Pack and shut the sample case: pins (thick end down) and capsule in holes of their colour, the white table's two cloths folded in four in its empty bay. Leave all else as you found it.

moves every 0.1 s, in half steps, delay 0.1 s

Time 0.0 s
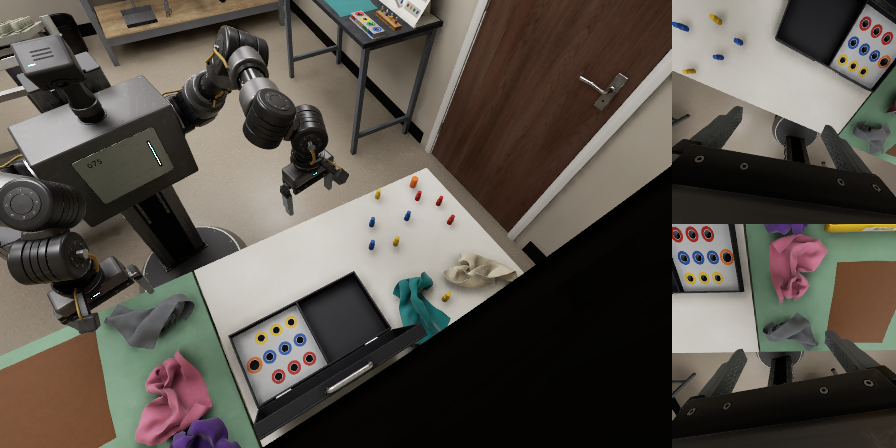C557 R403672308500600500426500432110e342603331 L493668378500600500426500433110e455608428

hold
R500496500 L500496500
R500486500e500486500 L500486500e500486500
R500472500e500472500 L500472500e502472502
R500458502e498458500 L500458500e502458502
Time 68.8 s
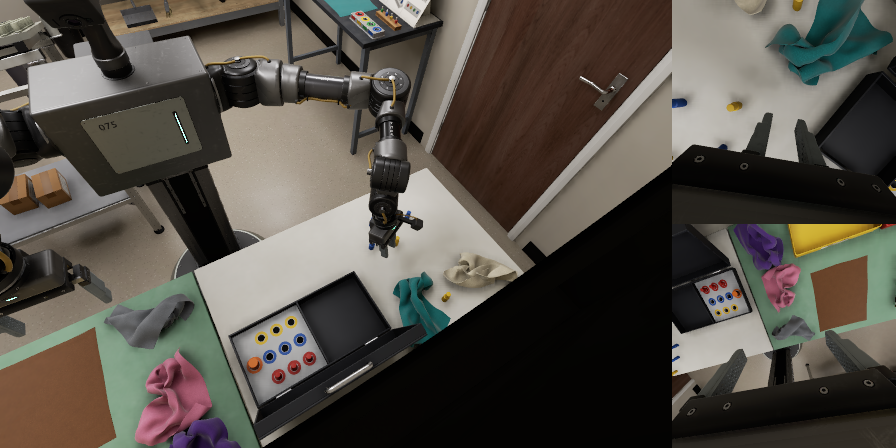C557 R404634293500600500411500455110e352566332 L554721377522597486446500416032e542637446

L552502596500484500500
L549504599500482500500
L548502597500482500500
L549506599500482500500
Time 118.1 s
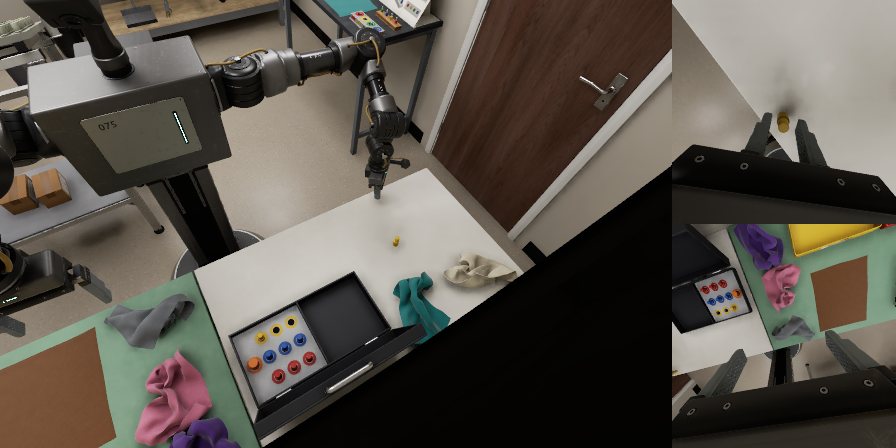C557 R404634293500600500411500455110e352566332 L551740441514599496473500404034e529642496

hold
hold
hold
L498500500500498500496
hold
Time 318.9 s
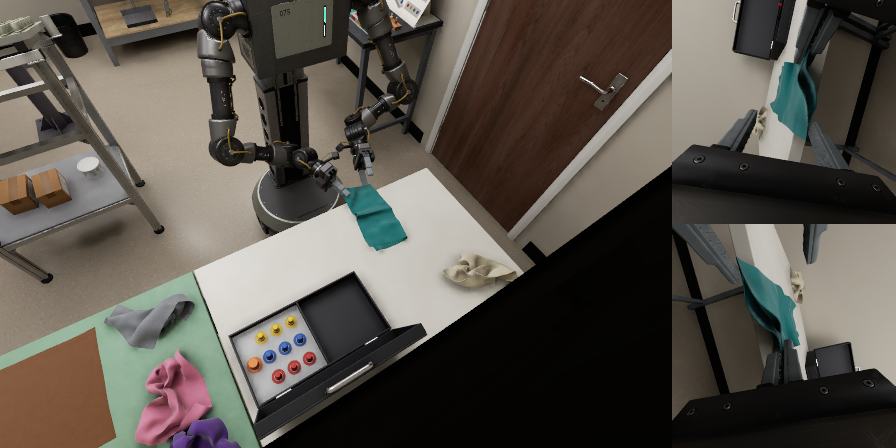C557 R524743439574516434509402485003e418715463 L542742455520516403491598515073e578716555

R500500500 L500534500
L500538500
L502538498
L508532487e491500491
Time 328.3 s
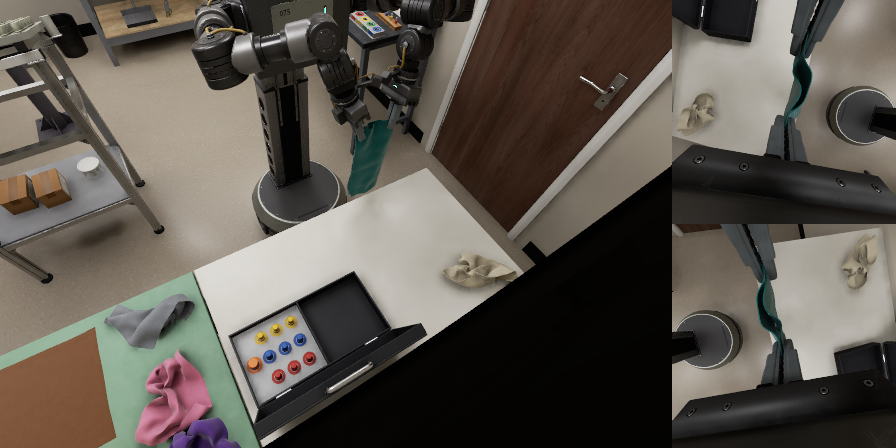C557 R527668431537593498548479415003e443613430 L548667442483593467452522585003e593613514

B533499481
B543499475
R499504492 L499504492 B551499471
B557498468
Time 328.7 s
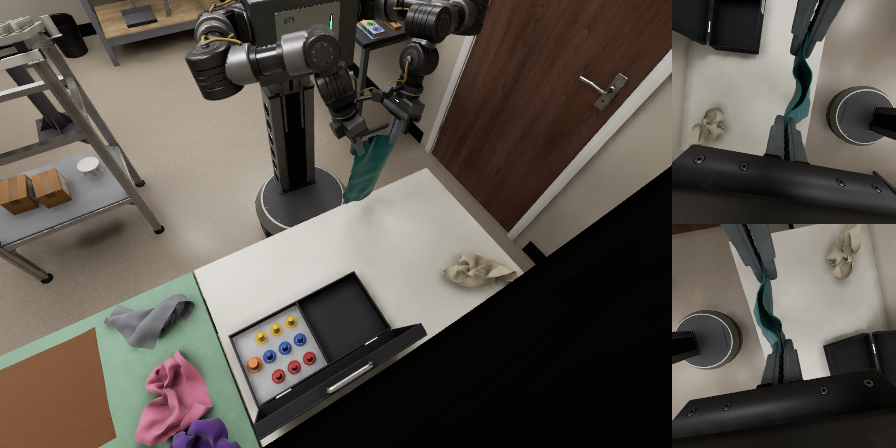C557 R526668412536593496542479412003e442613416 L547668422481593469457521588003e597613490

R498500498 B561498464
B565498464
B565498464
B564498463
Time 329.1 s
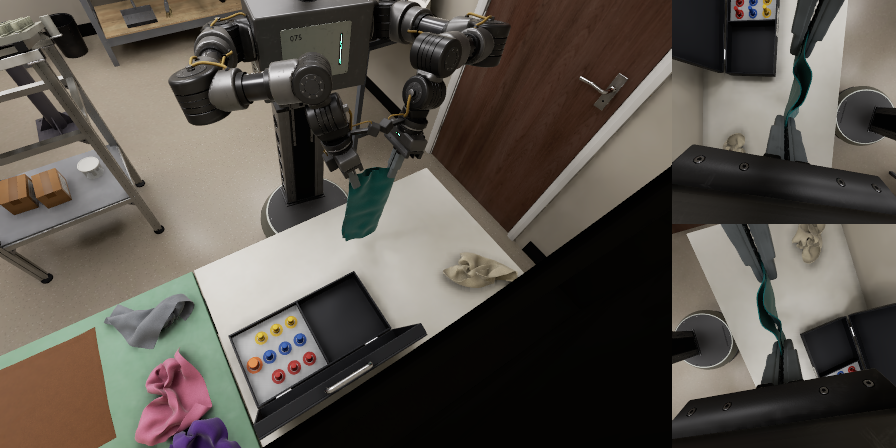C557 R520668378536593492531480407003e437613396 L543668386478593471469521593003e600613453

B560498465
B555498469
B548499473
B541499478
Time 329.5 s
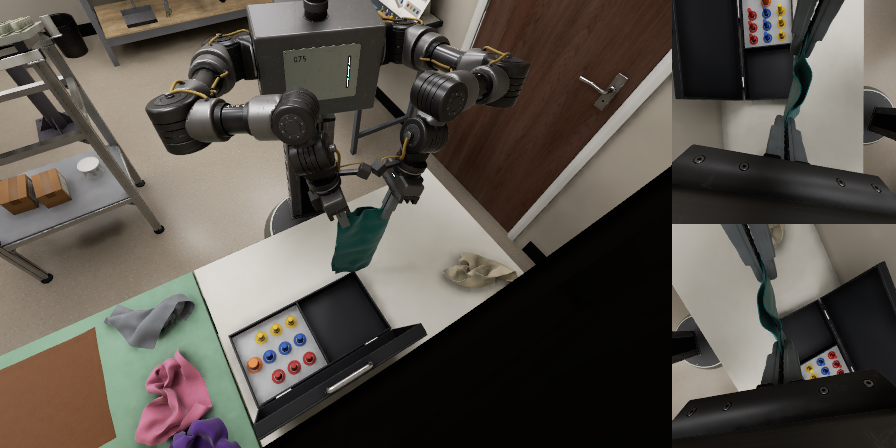C557 R514668356535593489523480405003e432613378 L537668362475593474476521595003e599613419

L501498504 B530499483
R503496506 B521499487
B509500495
L501496508
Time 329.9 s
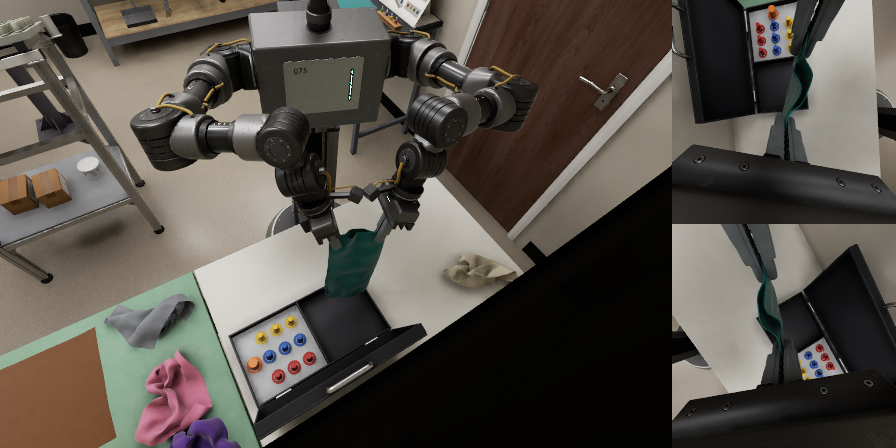C557 R511669346534593488520480404003e430613371 L534669350474593475480520596003e598613405

hold
L501496506
hold
hold
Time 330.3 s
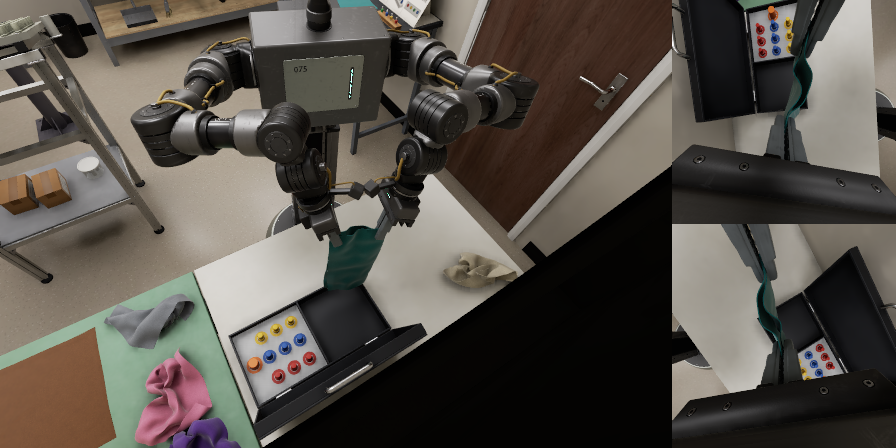C557 R511668347534593487520479404003e430613371 L534668352474593474480521596003e598613406

hold
hold
R499498504
hold
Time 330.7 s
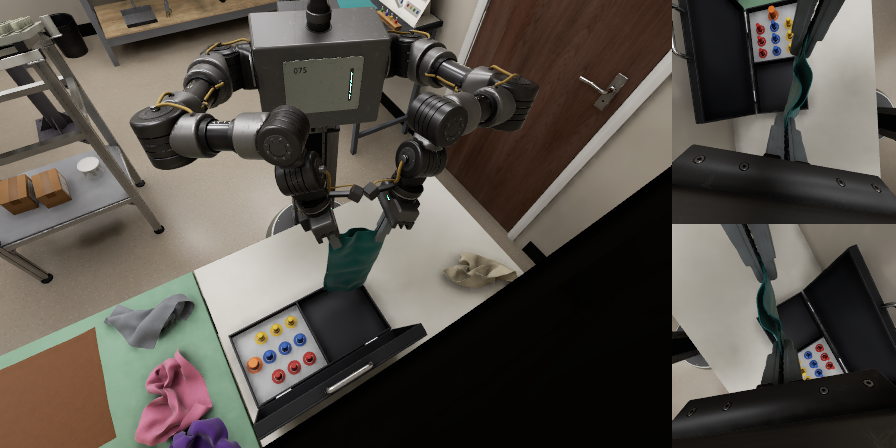C557 R511668347534593487520480404003e430613371 L534668352474593474480521596003e598613406

hold
hold
hold
hold
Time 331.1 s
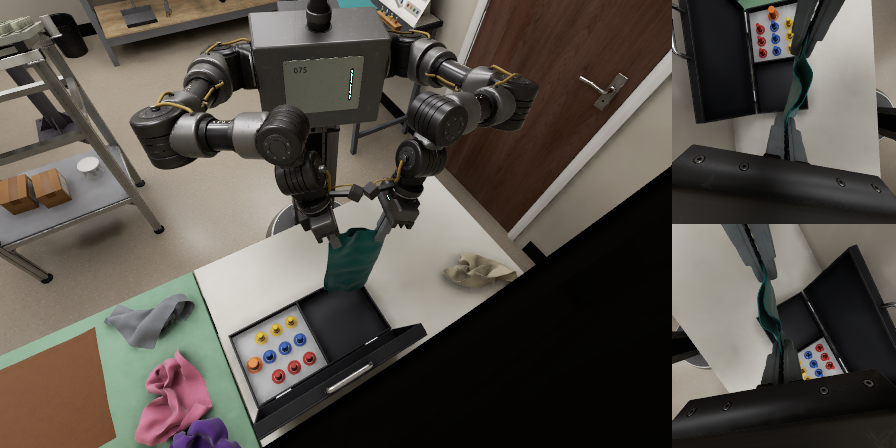C557 R510668347534593487520480404003e430613371 L534668352474593474480521596003e598613406

hold
hold
hold
hold
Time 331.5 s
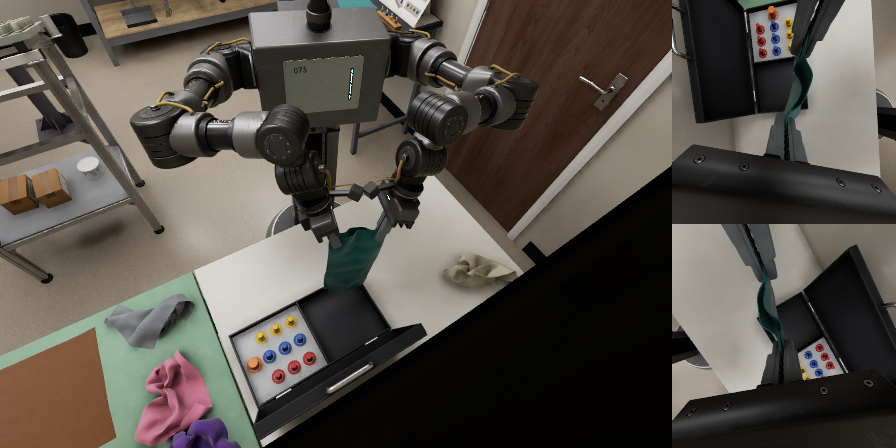C557 R510668347534593487520480404003e430613371 L534668352474593474480521596003e598613406

hold
hold
hold
hold
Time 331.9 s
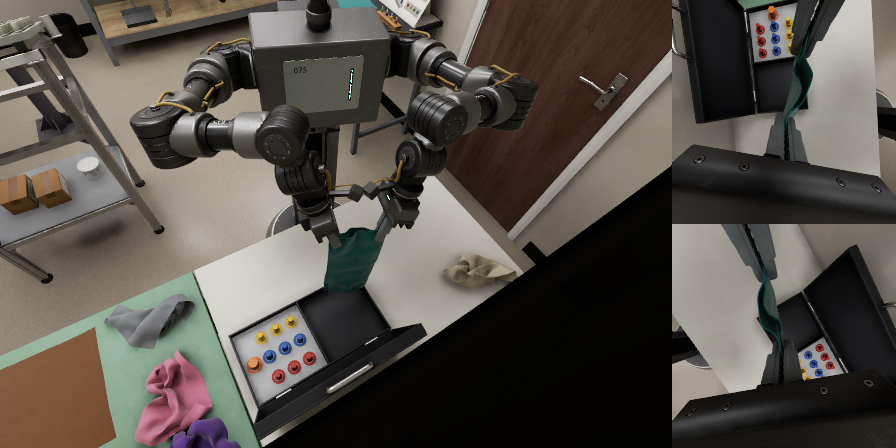C557 R510668347534593487520480404003e430613371 L534668352474593474480521596003e598613406

hold
hold
hold
R498500500500498500500 L498500502
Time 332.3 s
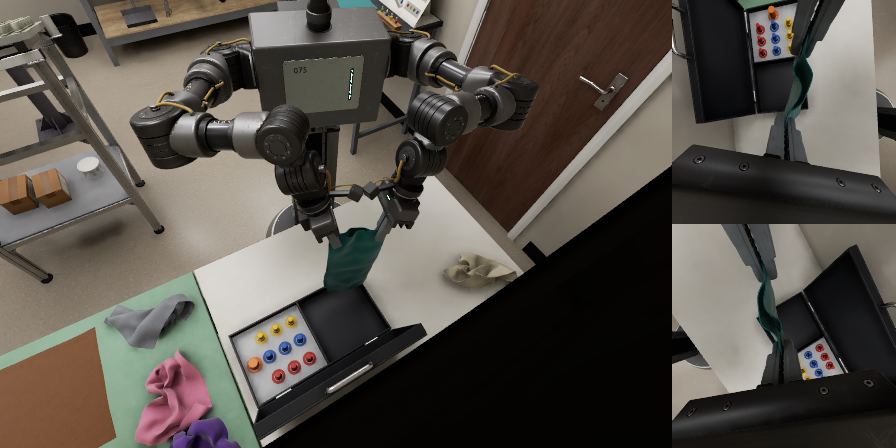C557 R510668347534593487520480404003e430613371 L534668352474593474480521596003e598613406

R496500499e494490503 L496500501500498500500e498490502
R492500497500496500500e491486505 L492500503500494500500e496484503
R490500497500494500500e489486505 L488500502500492500500e494482503
R486502496502490500500e487490504 L485502504502492500500e490486501
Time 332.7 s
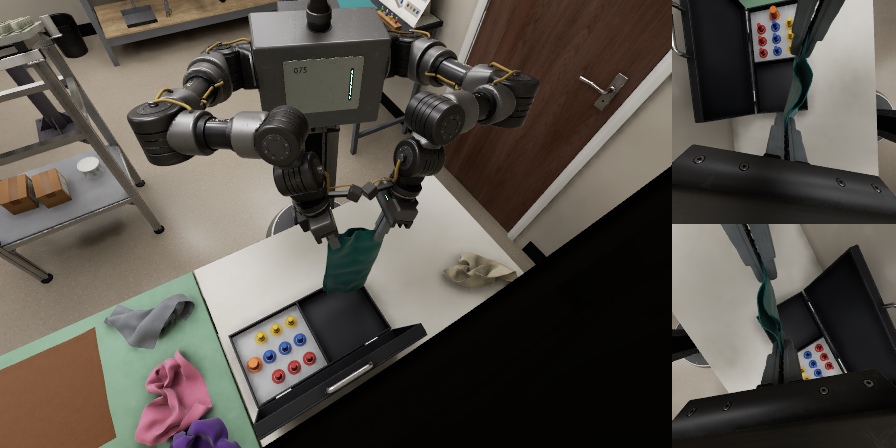C557 R509668346535593489524480405003e428611372 L532668352475593473476521595003e597611406

R485502494502490500500e485488504 L483504504502490500500e486488498
R483504492502488500500e483490504 L479504503502488500500e484488498
R481504491500486500500e483490504 L477502505502486502500e482486498
R479504493500484500500e483490504 L475504505502484502500e480486497
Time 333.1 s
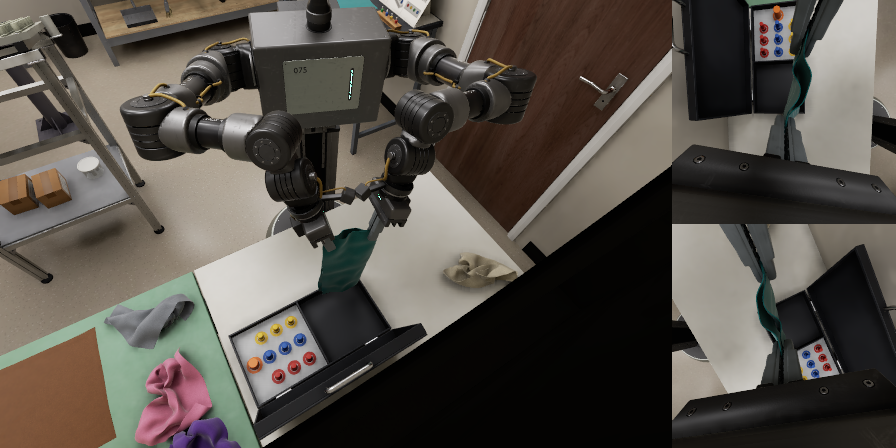C557 R506669345535593492531481407003e425609373 L529669353477593473469520593003e594608406

R477504493502484500500e485490504 L475504507502484500500e478486497
R479502491502484500500e487488504 L475504507502484500500e476486497
R477504491502484500500e489490505 L475504505502484500500e476486497
R479508491502482502500 L475508505502484502500e476488497
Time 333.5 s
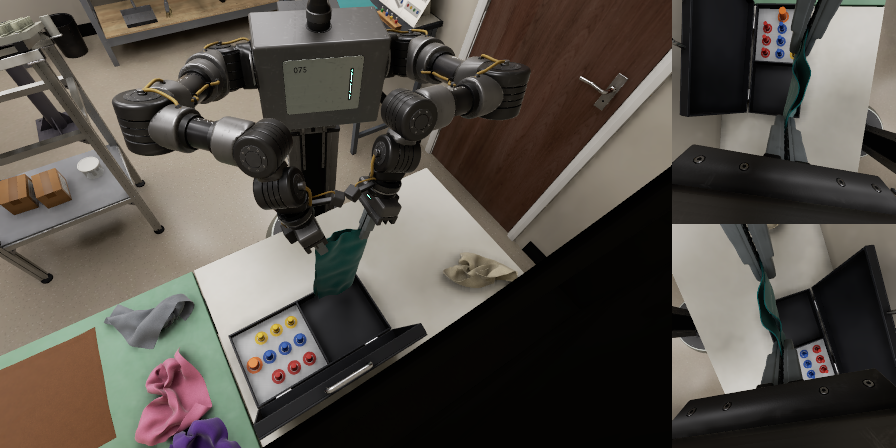C557 R502670343536593497541482411003e422607374 L524670354480594471458518589003e590605405

R479514493502484502500 L477512505502484502500e478492497
R484524496502488502500 L483522506502488502500e484496496
R488534500504492503500 L489532507504492503500e491510493
R494538501 L495538505e499520492
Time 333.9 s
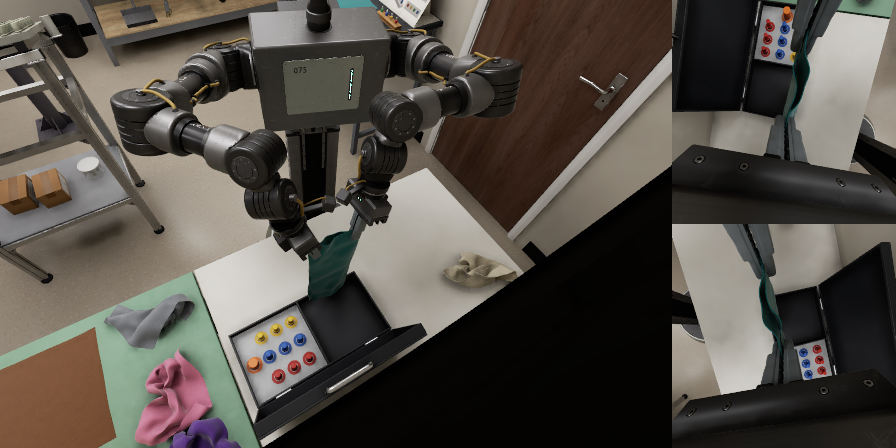C557 R498674342534594502549484414003e422609373 L520674355481594471451516585003e586605404

R498538500504498503500 L500540502504500503500e501524492
R503534494 L505536495
R508530489 L508528487502500502500
R510526483 L513524482
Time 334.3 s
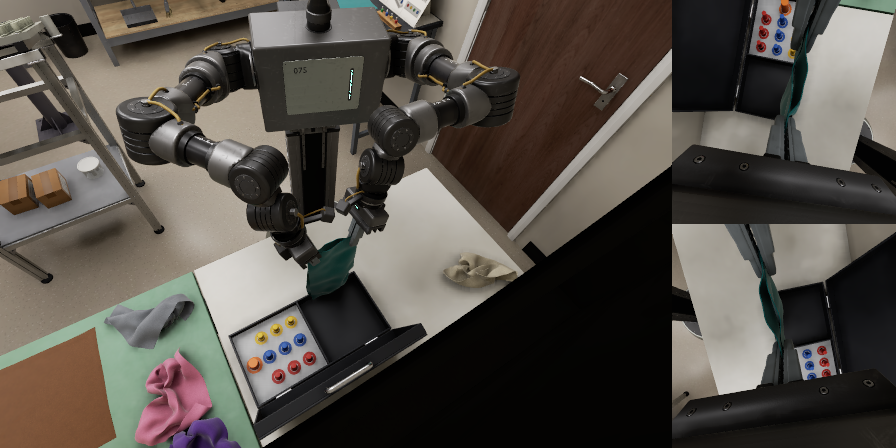C557 R499682341533594504550486415003e423613372 L521682353480594473450514586003e587610403

R513520480 L513522480
R515520478 L513520478
R515520476 L513520478
R513522478498500500500 L513522478498500498500
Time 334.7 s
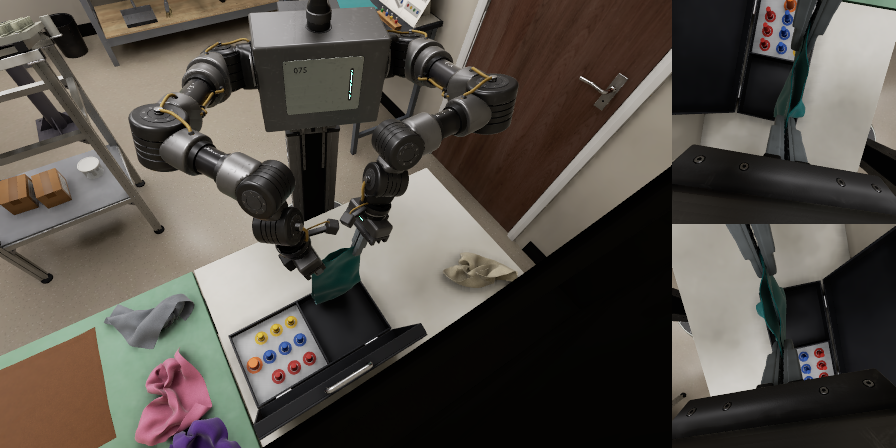C557 R502686336533594504550486415003e428616371 L523686349480594473450514586003e587613402

R513522478496500497500 L513524478
R513524478 L513524480496500497500
R513526478496500497500 L513524478
R513526478 L515526478496498497500
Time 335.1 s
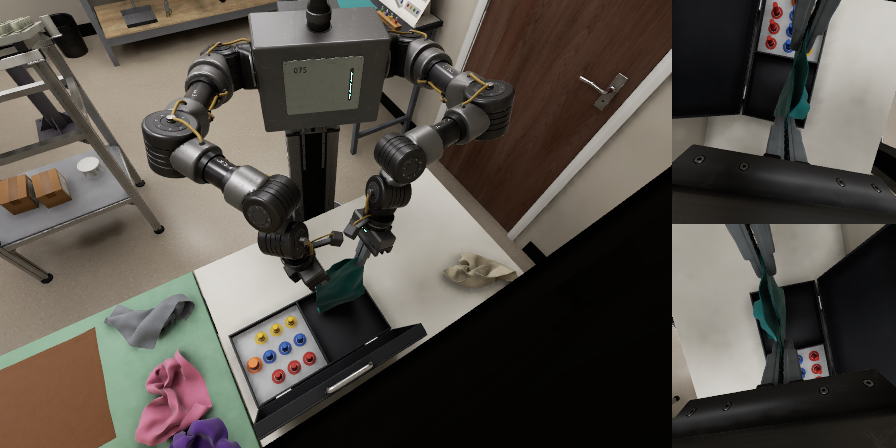C557 R504691332535594503550484415003e432619370 L525691345481594471451516586003e587616401

R513526476496500499500 L515526476496498497500
R513526476496500499500 L513526476496500497500
R515528476494500497500 L513528476496500499500
R515528476 L513528476496500499500
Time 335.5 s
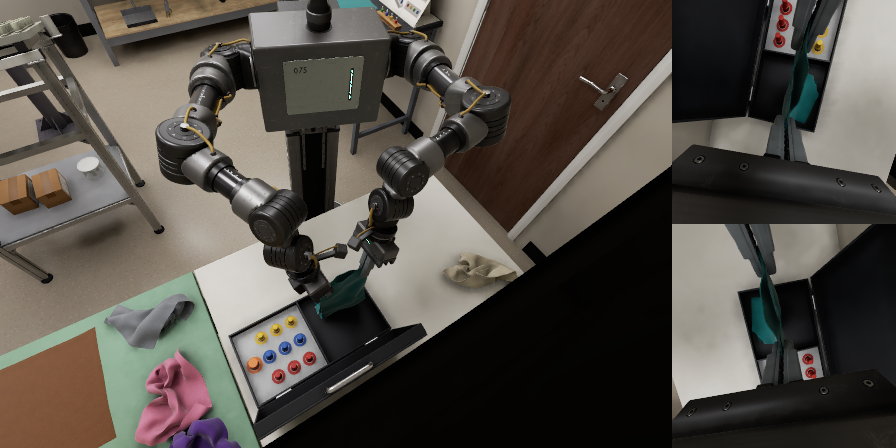C557 R507696327536593500550481415003e436623369 L528696340482594469451519585003e587620400

R516530474496500497500 L516530474494500497500
R516528472494500497500 L516530474494500497500
R516530474492500497500 L518530474493498495500
R514530474493500495500 L516528474493500495500
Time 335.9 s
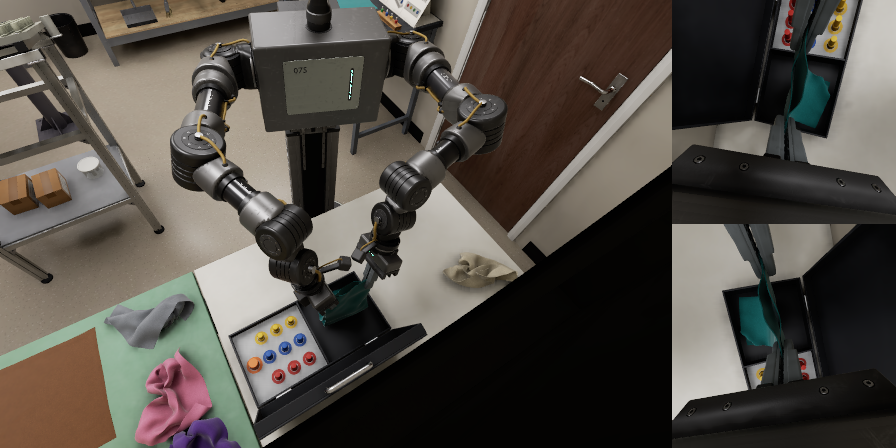C557 R510702322537593497549477416003e441627369 L532702335484593466451523584003e586624399

R514530474493500495500 L516530474493500495500
R516530474491500495500 L516532474492500497500
R516530474491500495500 L516530474490498497500
R516528474492502497500 L515528476493500495500
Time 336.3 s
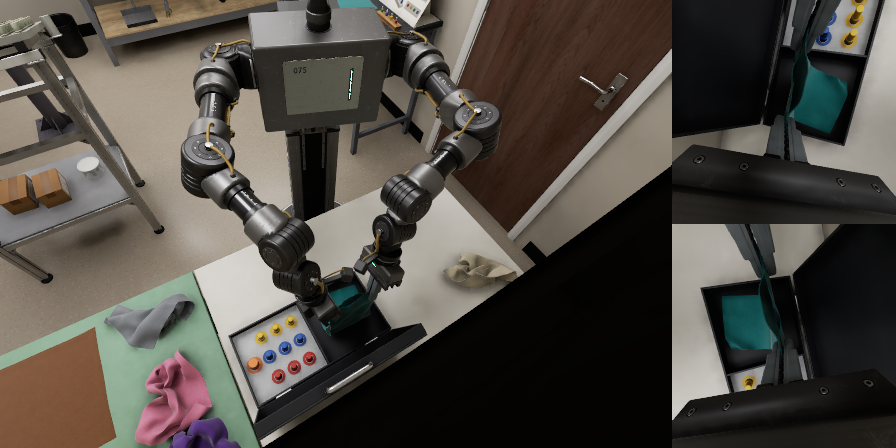C557 R513708317541591492548471417003e444633369 L535708329487591461452528583003e586629398

R513524478492500497500 L513524478493500495500
R511520481494500497500 L511518481
R508518485494500497500 L510516485494500497500
R508512489496500497500 L505512491
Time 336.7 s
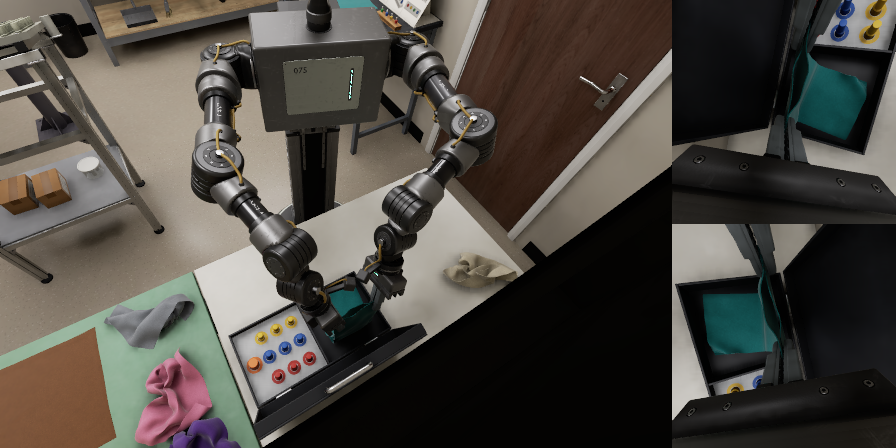C557 R515713312542590488548467419003e448637369 L537713325489590457453533582003e585632398

R505508493496500497500 L505510493
L503504496498498500500
hold
hold
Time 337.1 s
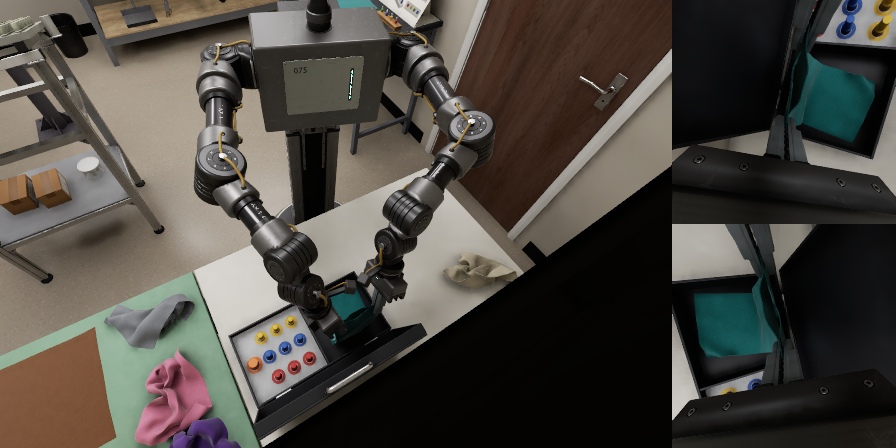C557 R516714312543589487547466419003e448638369 L538714324490589456452534581003e585633397

L500498500
hold
R500502498 L500500498500502500500
R501504496 L501504496
R503508496498502500500 L503510492498504498500
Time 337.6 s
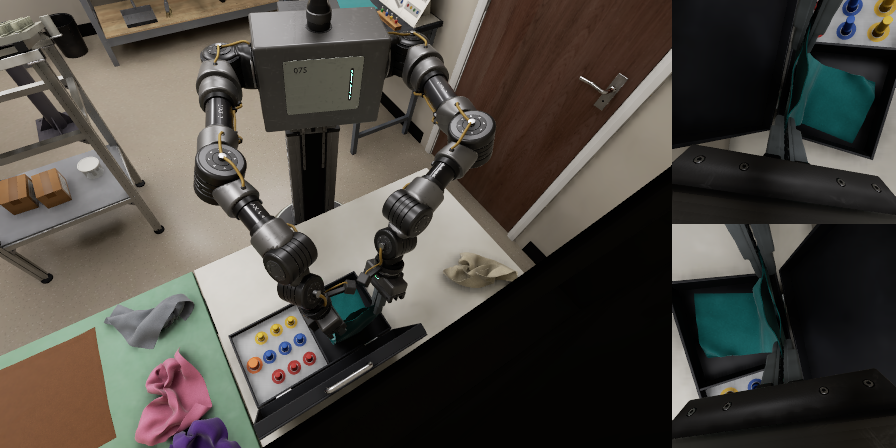C557 R516714311543589487547466419003e448638369 L538714324489589457453534581003e585633397

R503514494498504500500 L503514490496504497500
R501516496496506497500 L503514492496504497500
R498514502496506497500 L498514502496504497500
R492510511494506497500 L495510509494506497500
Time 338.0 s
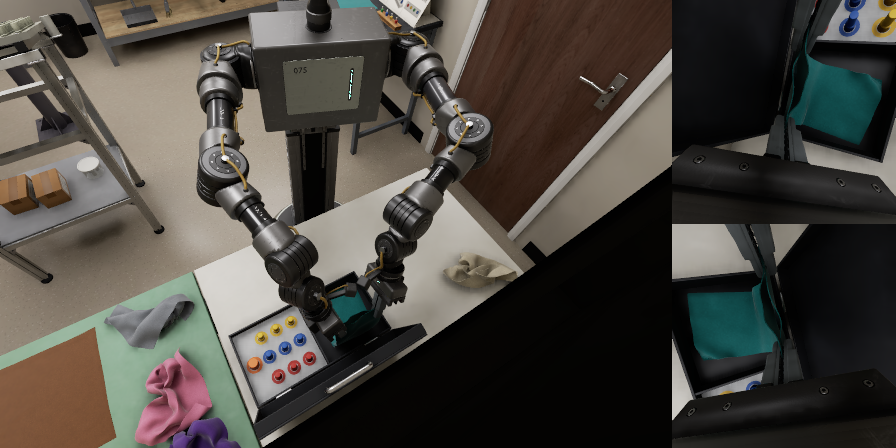C557 R516717310543589485544464418003e447640369 L538717322490589455456536582003e584635397

R491506521494504497500 L492506517494504497500
R489504525495504495500 L493502521494504497500
R488502527495504495500 L491502523494504497500
R486504528494504497500 L491504523494504497500
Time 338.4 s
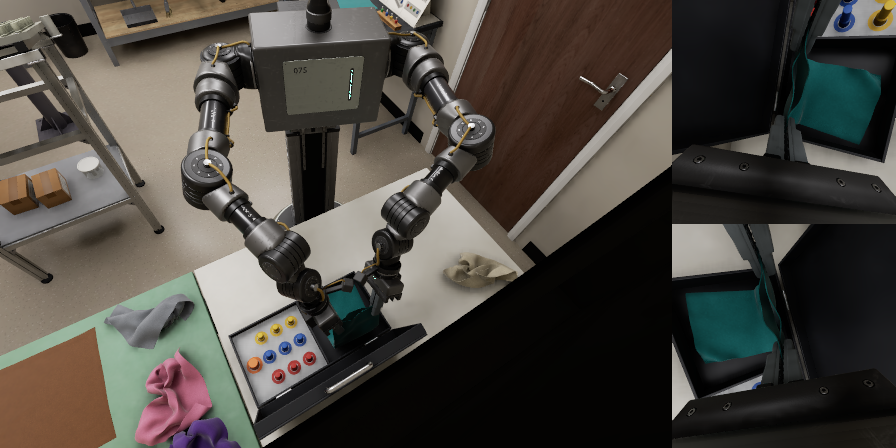C557 R514719315545587479540460418003e437642368 L536718326490587452459541582003e587636398

R488506529494504497500 L489508525494504497500
R488510531494504497500 L488510527492504497500
R488514529494502497500 L488514527492504497500
R488516529494502497500 L490518527494502497500
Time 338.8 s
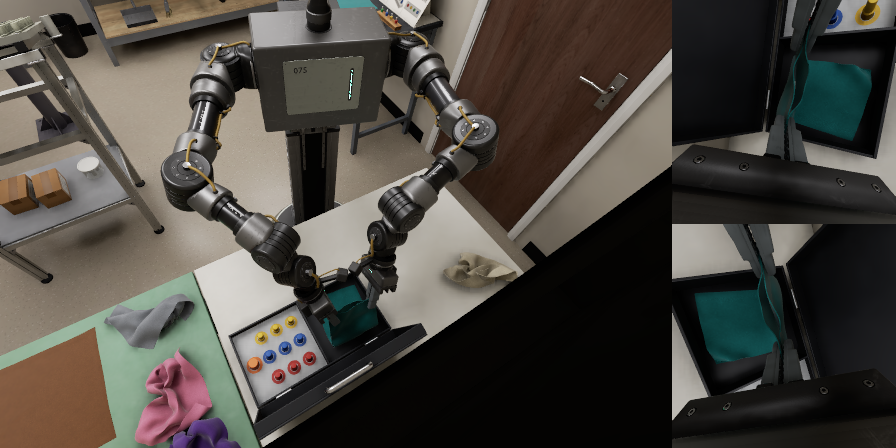C557 R512720320546585475538456419003e428644368 L534720331490585449462545581003e589637399

R488518529494502497500 L490520527496502497500
R488520529494502497500 L489520525494502497500
R488522529494502497500 L489520525494502497500e498508498
R488522527494502497500 L489520525494502497500
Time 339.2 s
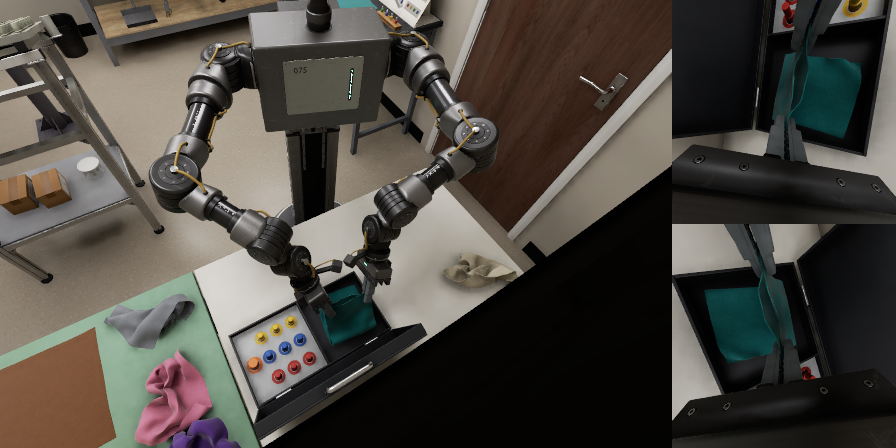C557 R509724326547584471536452420003e422648369 L532724336491583446464548580003e589640399

R489524525 L489522525
R491526523498500498500 L491526523498502500500
R491528519498500498500 L491530519498502500500
R492526517498502500500 L494528515
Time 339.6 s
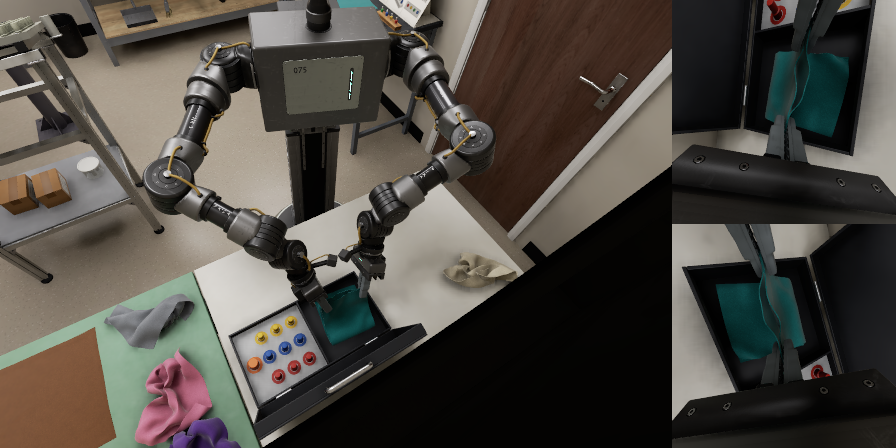C557 R507729331548582469534450421003e417652370 L530729341491582444466550579003e589643399

R494524515498502500500 L494522515498502500500
R494518513 L496518514
R495514509 L497514510
R499508506 L497508504498500500500
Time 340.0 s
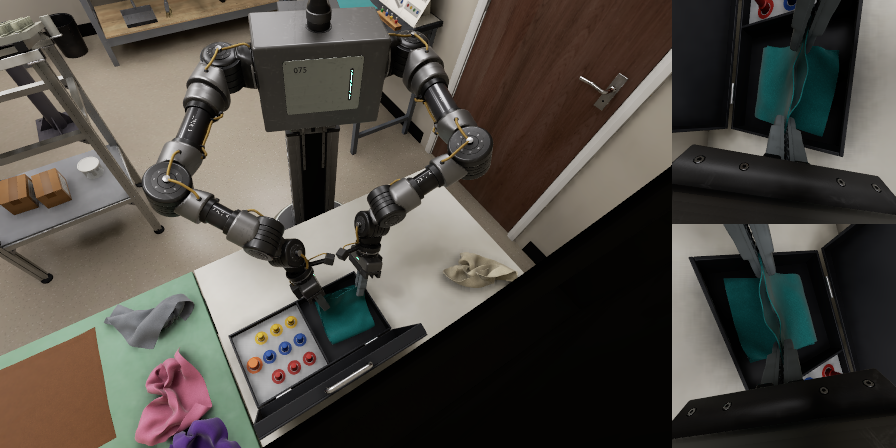C557 R506733333548582468534449421003e416655371 L529733343490582443466551579003e589646399

R500504502e504496499
hold
hold
hold
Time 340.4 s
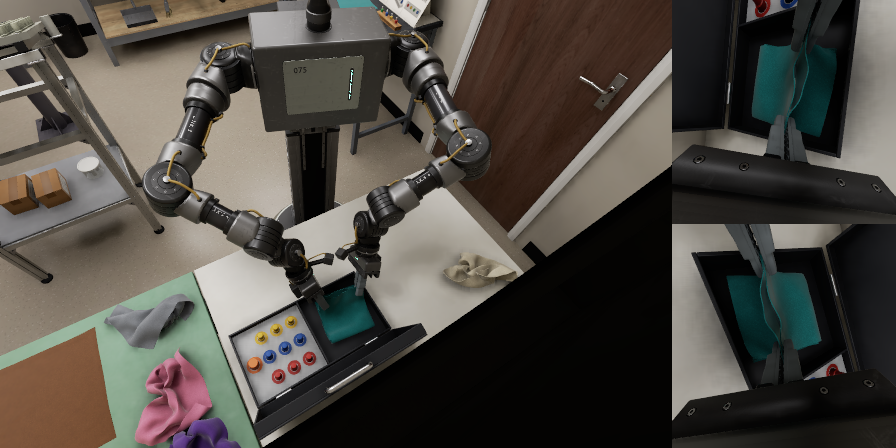C557 R506734334548582468534449421003e416654371 L529734344490581443466552579003e589646399

R499504504 L499504504
R497510506498500500500 L499510506
R495516507 L497516510
R495518509 L497518510
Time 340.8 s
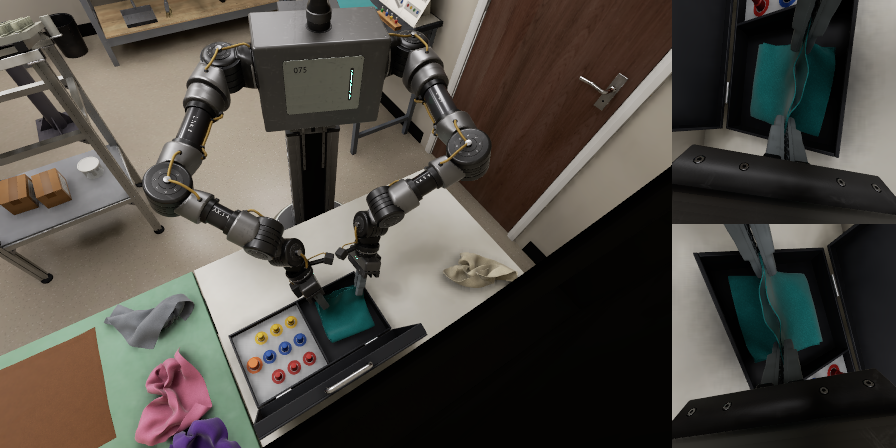C557 R505735335548582467534449421003e416655371 L529735344490581443466551579003e589648399

R497520510 L494520511e490508499
R496520512 L496520512e490506499
R495518509 L497518510e496508499
R497512508 L497514508e496512501
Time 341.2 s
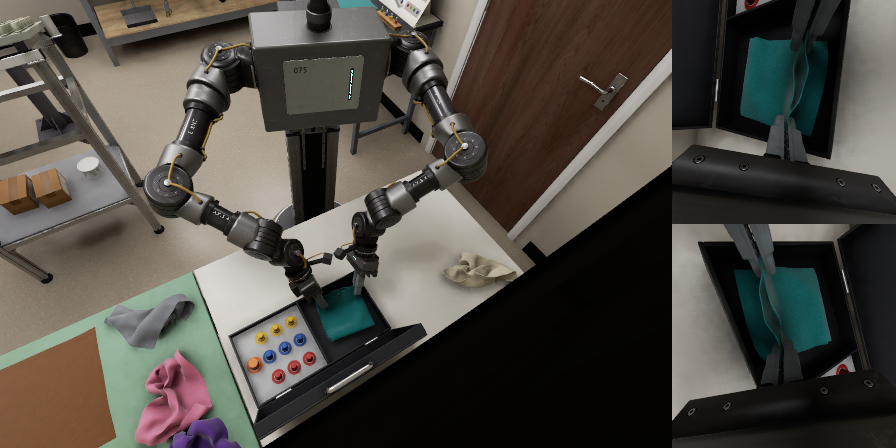C557 R504740337548582467534449421003e415658372 L528740347491581443466552579003e588650399

R499506504 Le498510502
hold
hold
hold
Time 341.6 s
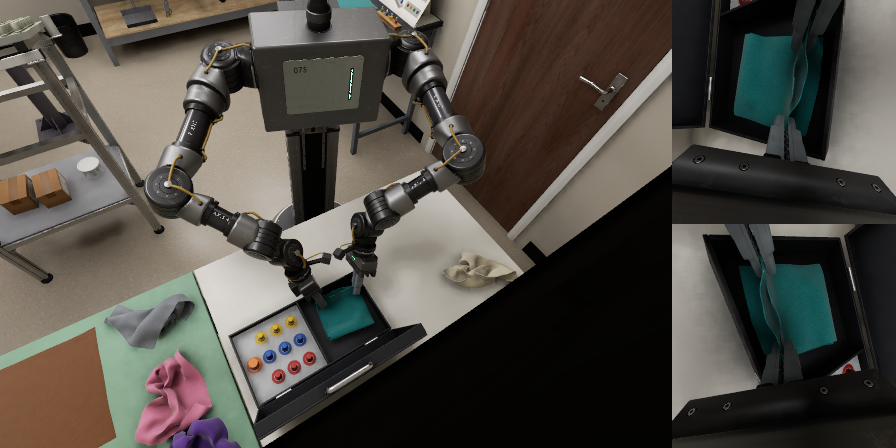C557 R504741337548581467534448421003e415659372 L528741347491581443466552579003e588651399

R500498498500500500510 L500498498500500500510
R503496494500500500513 L503496496500500500513
R503496492 L503496492
R503496492 L503496492
R503496496
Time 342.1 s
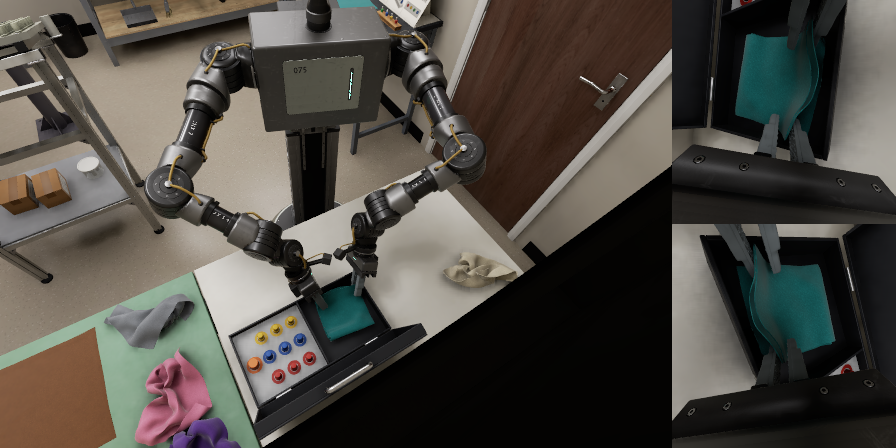C557 R505740336548582467534448421016e415658372 L528740346491581443466552579016e588650399

hold
hold
hold
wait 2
R498496502 L500494502
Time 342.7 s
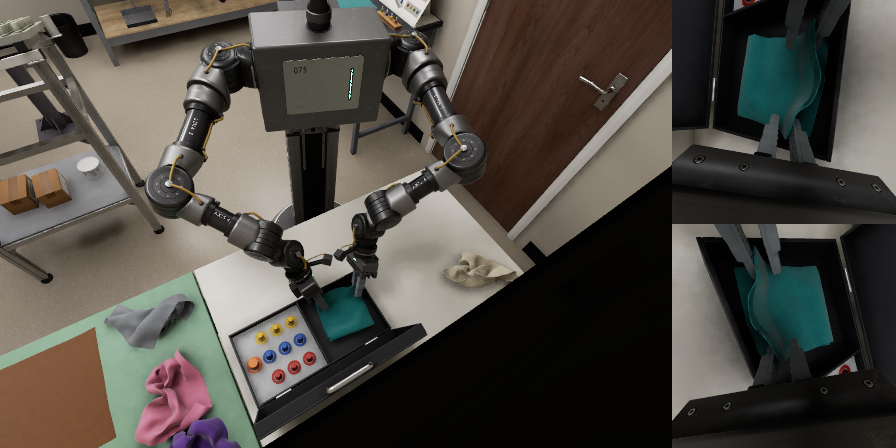C557 R505740336548581467534448421016e415658372 L528740346491581443466552579016e588650399

R497490506 L497488506
R495484507 L497482510
R494480511 L496482512
R494478511 L496480512
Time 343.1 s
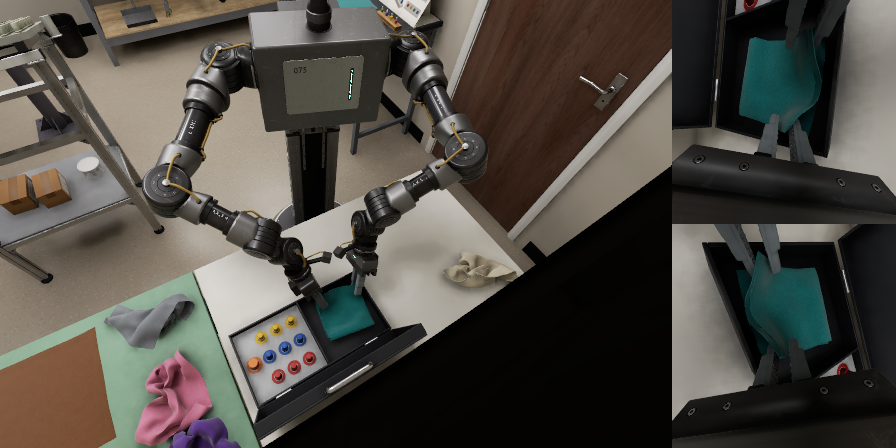C557 R504736338548581467534448421016e414657372 L527737348491581443467552579016e588649399

R496478512500500500503 L497478510500500500503
R496480512502500500500 L497476510502500500500
R497478510504500503505 L497478510504498501504
R497476508506500503500 L498478512508498501500
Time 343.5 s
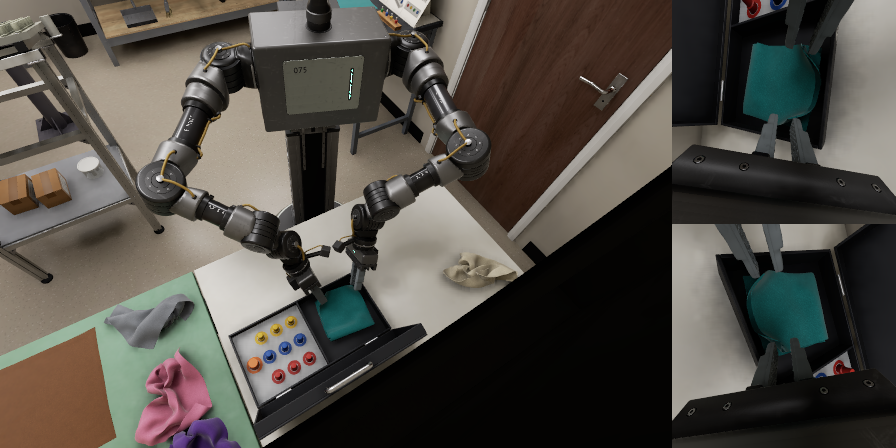C557 R503733339547582468534449421021e412654371 L527733349491582444466551579021e588646399

R499476508509500505500 L501476510510500501500
R497476508511500508500 L505474509512500504500
R499472508511500508504 L507474511514500504504e508468503
R497470508513502508500 L507472511516498504500
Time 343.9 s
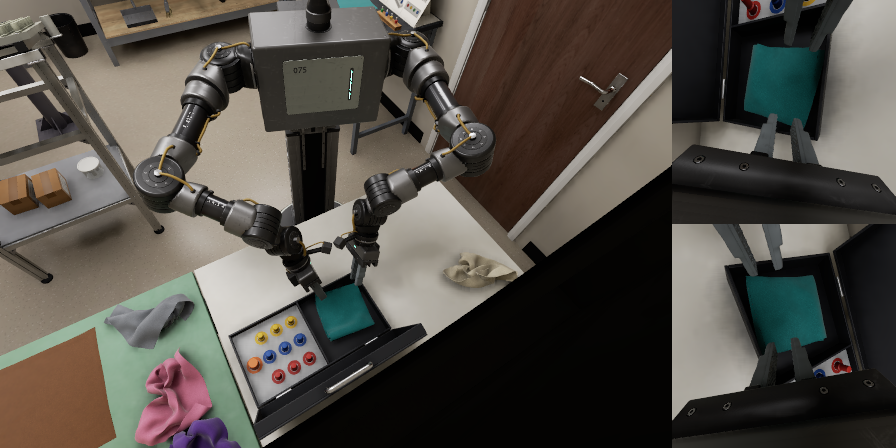C557 R503727341543586474536457417025e414649370 L528727352489587451465543583025e590641399

R497466508515502508503 L504466513516500504503
R495466509515502508500 L504464513518500504500
R497466510515500508500 L506466513518500504500
R497470510513500508500 L507470511516498504500
